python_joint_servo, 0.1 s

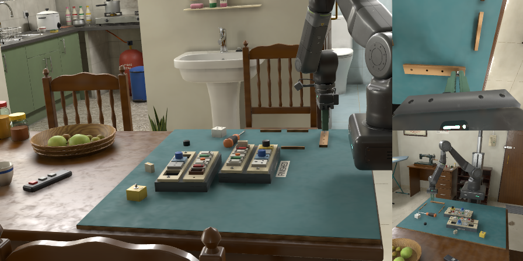R joints 60 58 96 0 26 -65, 230 -423 44, 0 0 -100, 9 -100 0, 8. Torso joints 526. Base. Camera 270 1503 573, 20 -94 -26, -98 -19 -7
arm.servo_j([1.045, 1.018, 1.677, 0.000, 0.448, -1.134])
arm.gripper.move(0.008)
torso.move(0.526)
base.move(0.000, 0.000, 0.000)

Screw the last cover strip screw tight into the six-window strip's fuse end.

arm.servo_j([1.043, 1.015, 1.677, 0.000, 0.452, -1.132])
arm.gripper.move(0.000)
